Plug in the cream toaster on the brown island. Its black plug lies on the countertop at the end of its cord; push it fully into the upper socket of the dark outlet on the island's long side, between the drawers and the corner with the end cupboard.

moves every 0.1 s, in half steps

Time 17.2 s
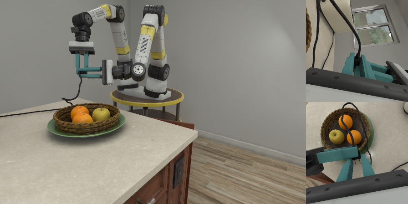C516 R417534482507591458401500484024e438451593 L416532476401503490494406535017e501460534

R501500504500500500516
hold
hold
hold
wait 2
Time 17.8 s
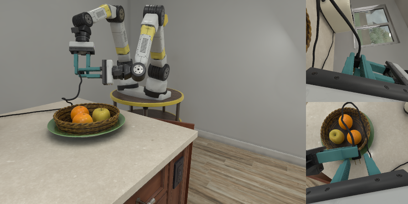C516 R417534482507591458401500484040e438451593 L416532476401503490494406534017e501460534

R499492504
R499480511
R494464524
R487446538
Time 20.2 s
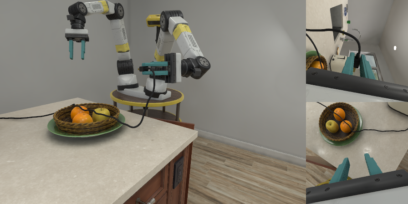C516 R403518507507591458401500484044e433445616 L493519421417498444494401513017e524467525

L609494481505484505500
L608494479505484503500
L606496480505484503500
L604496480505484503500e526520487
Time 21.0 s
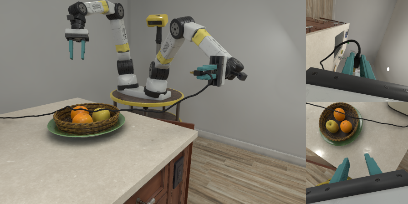C516 R403518507507591458401500484044e433445616 L543521411434499424499400502017e538475521

L587554493505482503500
L566576502
L544590510
L524598515e522560466
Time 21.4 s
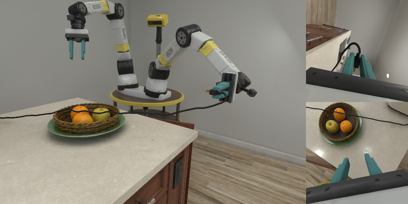C516 R403518507507591458401500484044e433445616 L556538411439500421500400500017e546485515

L511600518e514560466
L502602518
L501602520
L501604520
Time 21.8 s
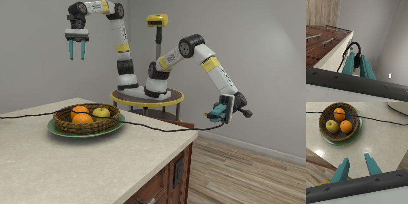C516 R403518507507591458401500484044e433445616 L556561414439500421500400500017e550498509

L498604519e514570474
L497602519e510574475
L495596520e512570481
L493584520e511562485
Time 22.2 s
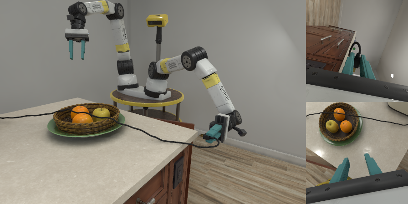C516 R403518507507591458401500484044e433445616 L556581418439500421500400500017e553513504

L489578521e505556486
L485574522e503554489
L486562520e502546491
L489544515
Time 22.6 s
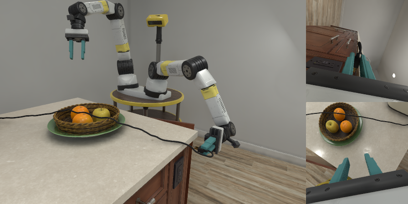C516 R403518507507591458401500484044e433445616 L553598422439499421500400501017e554524502

L494526510
L497510505
hold
hold
hold
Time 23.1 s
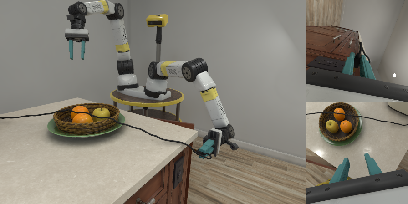C516 R403518507507591458401500484044e433445616 L552601422439500421500400501017e554527502

L495506497
L490516492
L482532484
L474544478
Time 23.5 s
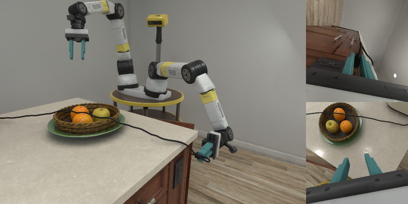C516 R403518507507591458401500484044e433445616 L550605420439500421500400501017e554530501

L469548473
L469548473e481552490
L473538482
L475524492
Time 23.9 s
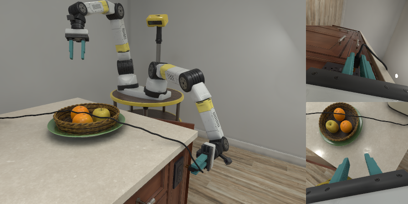C516 R403518507507591458401500484044e433445616 L544614415438499421500400501017e551540499

L478510501
L481502505
L489498505
hold
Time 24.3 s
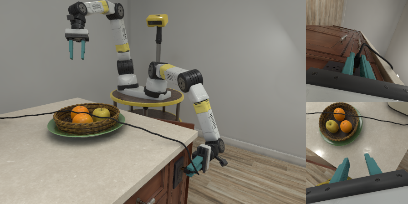C516 R403518507507591458401500484044e433445616 L539617414439500421500400501017e549540498

hold
L497498505
L493498506
L493496504
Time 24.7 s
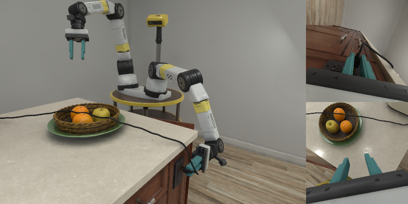C516 R403518507507591458401500484044e433445616 L538616415439500421500400501017e549540498

L494498501
L494498501
L494498501
L495498503
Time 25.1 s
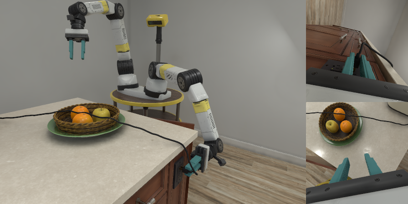C516 R403518507507591458401500484044e433445616 L538616415439500421500400501017e548540498

L496498507
L496498507
hold
hold
L492498508
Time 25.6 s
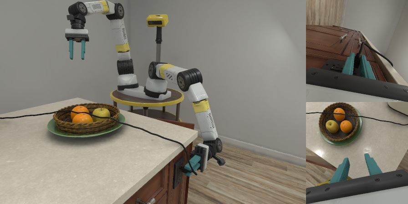C516 R403518507507591458401500484044e433445616 L537616415440500420500400501017e548539498

L485498514500504500500
L478498518500506500500
L478498518502506500500
L472498521502510501500e486502495
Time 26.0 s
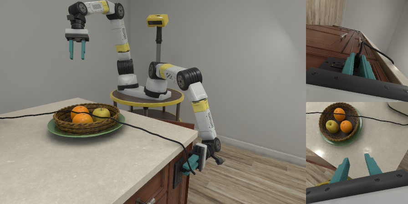C516 R403518507507591458401500484044e433445616 L535616417439500420499400501017e547537498

L473498523500512502500
L474498521
R499498504
L484498512500506502500
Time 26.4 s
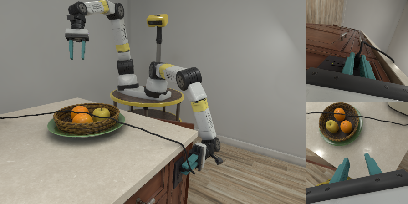C516 R403518507507591458401500484044e432444617 L535616417439500421499400501017e546537497

L495498505500502502500
L500498502
L504498499500500500500
R502500501 L503498497
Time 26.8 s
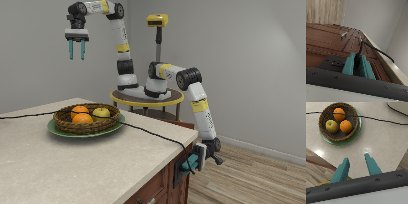C516 R402518507507591458401500484044e432445617 L535616417438500421500400500017e547538498

hold
hold
R499498502
L504498499500500500519
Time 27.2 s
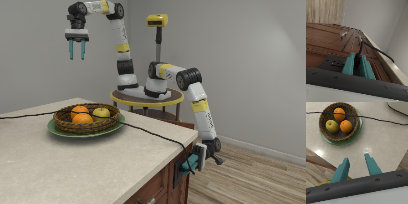C516 R403518507507591458401500484044e432445616 L535616417438500421500400501017e547539498

hold
R501500504
hold
hold
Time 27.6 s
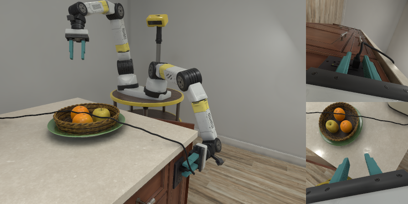C516 R403519507507591458401500484044e433445616 L535617417438500422500400500036e548539498

L502496500
L503496503
R499498502 L511496512
L524496523500500500504
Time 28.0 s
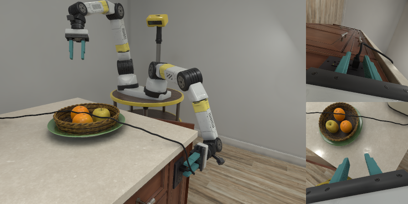C516 R403519507507591458401500484044e433445616 L537616418438500421500400500040e548539498

L547496534e521502509
L568494543500500500503e532506515
L582494541e542510520
L582492533e545514522
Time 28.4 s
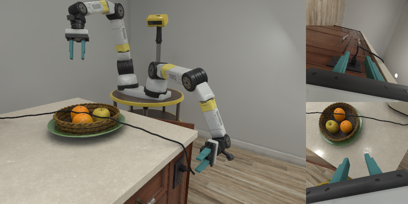C516 R403518507507591458401500484044e433445616 L553616426438500421500400500043e555539501

L563494523
R499498504 L541494515
L518496508
hold
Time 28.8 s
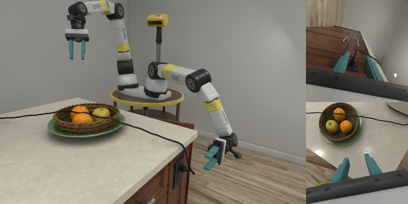C516 R403518507507591458401500484044e432445616 L560615428438500421500400500043e561541504

L500498502
hold
hold
hold
